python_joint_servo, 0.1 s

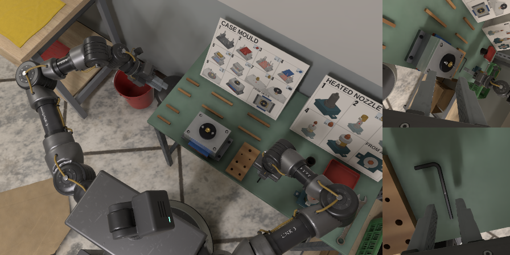R joints 100 36 -116 111 -68 0 -9, 482 -259 41, 0 1 -100, -13 -99 -1, 26. L joints 99 60 -80 111 -61 25 -10, 520 238 276, 19 -68 -71, 19 -68 70, 28. Torso joints 705. Base. Camera 82 -179 1347, 30 20 -93, 51 -86 -2
right.servo_j([1.742, 0.626, -2.019, 1.945, -1.192, 0.005, -0.155])
right.gripper.move(0.026)
left.servo_j([1.736, 1.052, -1.391, 1.944, -1.059, 0.438, -0.172])
left.gripper.move(0.028)
torso.move(0.705)
base.move(0.000, 0.000, 0.000)

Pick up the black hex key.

right.servo_j([1.727, 0.621, -2.024, 1.939, -1.188, -0.010, -0.151])
left.servo_j([1.737, 1.053, -1.390, 1.946, -1.059, 0.439, -0.171])
